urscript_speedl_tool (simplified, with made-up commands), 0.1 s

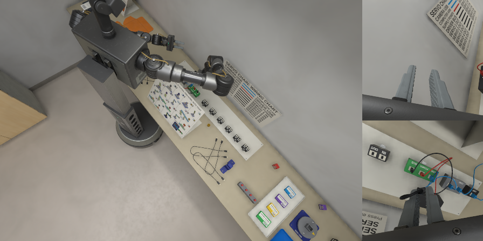R 226 1256 754, -16 98 9, -97 -17 20, 12. L 85 1199 1037, 98 0 -20, -11 85 -51, 24. Base. Camera 2284, 6 94 32, 100 -6 0

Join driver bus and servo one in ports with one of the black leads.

right: speedl(in_tool([0.109, -0.064, 0.046, 0.17, 0.42, -0.56]), a=5)
right: rq_move(255)
left: speedl(in_tool([-0.011, -0.004, -0.013, 0.00, 0.00, 0.00]), a=5)
left: rq_move(200)
set_base([0.000, 0.000, 0.00])
